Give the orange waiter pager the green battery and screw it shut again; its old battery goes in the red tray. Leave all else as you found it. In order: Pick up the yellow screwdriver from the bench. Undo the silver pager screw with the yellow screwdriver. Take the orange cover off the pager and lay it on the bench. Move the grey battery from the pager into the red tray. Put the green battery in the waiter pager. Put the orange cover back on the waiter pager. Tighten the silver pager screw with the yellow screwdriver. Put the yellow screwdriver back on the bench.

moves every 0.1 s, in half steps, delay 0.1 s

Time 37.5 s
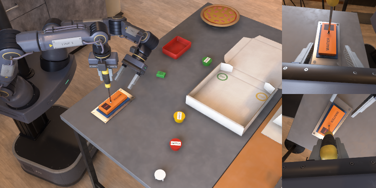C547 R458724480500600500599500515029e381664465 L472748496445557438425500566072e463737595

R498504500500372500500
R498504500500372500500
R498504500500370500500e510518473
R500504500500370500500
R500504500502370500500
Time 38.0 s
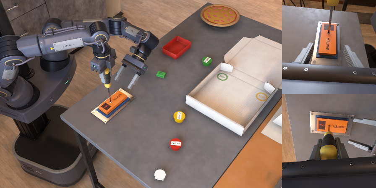C547 R458724480500600499531501595029e382667460 L472748496445557438425500566072e463737595

R498504500502372500500
R498504500500372500500
R498504500500370500500
R498504500500370500500e510522473
R498504500500370500500
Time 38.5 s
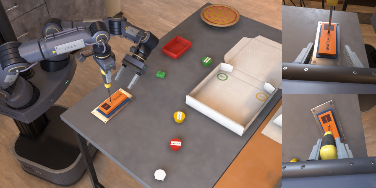C547 R458724480500600499428500569029e384671455 L472748496445557438425500566072e463737595

R498504500500374500500
R498504500502374500500
R498504500502374500500
R498504500500374500500
R498504500500374500500e512526478
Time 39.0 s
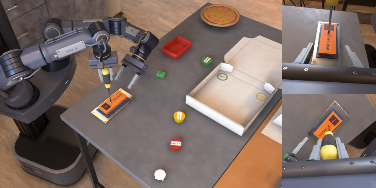C547 R458724480500600499405500468029e386675451 L472748496445557438425500566072e463737595

R498504500500380500500
R498504500502394500500
R498504500502432500500
R498504500500472500500
hold
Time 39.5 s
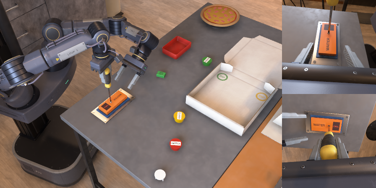C547 R458724480501600499449500414029e387678448 L472748496445557438425500566072e463737595

hold
R498498500502508500500
R498492500502524500500
R498490500500564500500
R498490502500600500500e496486513
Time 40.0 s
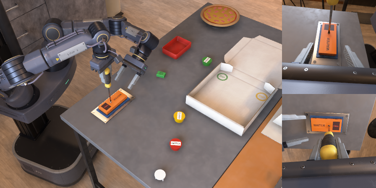C547 R458723480500600500433500426029e387677449 L472748496445557439425500566072e463737595

R498494502500620498500e494486513
R498496500500622500500
R496498499500624500500
R498498500500624500500
R498498500500626500500
